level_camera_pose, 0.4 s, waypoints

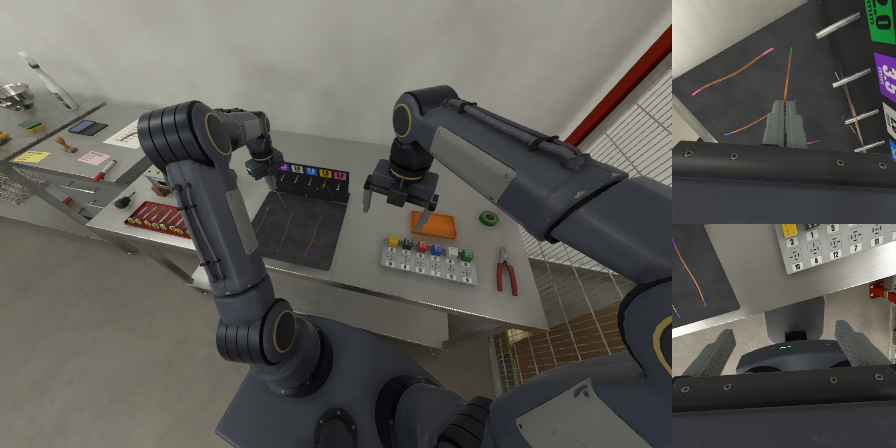R 125 386 311, 0 100 0, 91 0 -42, 110. L -222 550 573, 0 100 0, 70 0 71, 1. Camera 1546, 0 80 60, 100 0 0
R531597328500600500591500458110 L444638393500600500570500571001

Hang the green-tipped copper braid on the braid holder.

L436638399499600500546500589003
